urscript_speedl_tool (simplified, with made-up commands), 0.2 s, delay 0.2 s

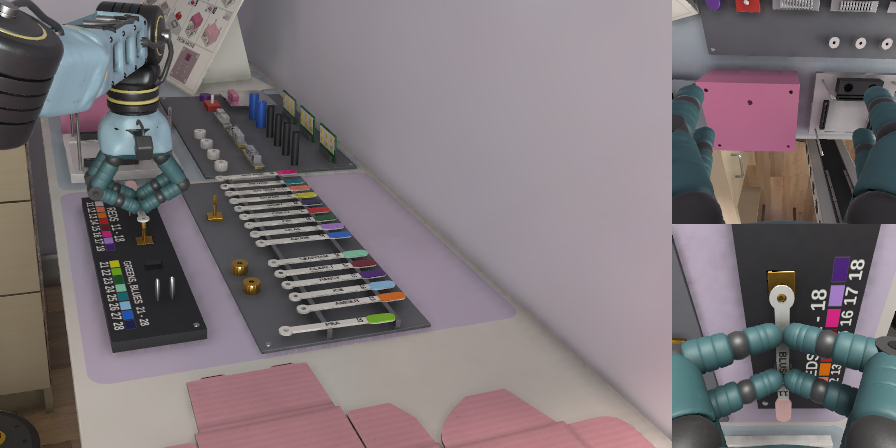R -216 403 844, 0 100 0, -93 0 -37, 0, tips 19 -9 109, 19 7 109, -19 7 109, -19 -9 109. L -259 192 1292, 0 100 0, 38 0 -92, 112, tips 19 66 131, 19 -66 131, -19 -66 131, -19 66 131. Base. Camera 1216, 3 43 90, 100 -8 0

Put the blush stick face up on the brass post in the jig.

right: speedl(in_tool([0.000, 0.000, 0.055, 0.00, 0.00, 0.00]), a=5)
right: rq_move(255)
right: set_thumb([0.000, 0.000, 0.000])
right: set_index([0.000, 0.000, 0.000])
right: set_middle([0.000, 0.000, 0.000])
right: set_ring([0.000, 0.000, 0.000])
left: speedl(in_tool([0.000, 0.000, 0.000, 0.00, 0.00, 0.00]), a=5)
left: rq_move(0)
left: set_thumb([0.000, 0.000, 0.000])
left: set_index([0.000, 0.000, 0.000])
left: set_middle([0.000, 0.000, 0.000])
left: set_ring([0.000, 0.000, 0.000])
set_base([0.000, 0.000, 0.00])
